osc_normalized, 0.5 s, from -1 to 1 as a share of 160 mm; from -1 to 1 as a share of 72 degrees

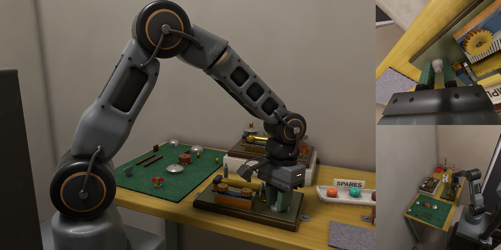R 352 -312 901, 0 0 -100, 48 88 0, 21. Base. Camera -324 -426 1261, 86 45 -25, 46 -89 -1

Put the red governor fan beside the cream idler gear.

[0.004, 0.246, 0.300, 0.003, 0.000, -0.052, 0.52, 0.000, 0.000, 0.000]
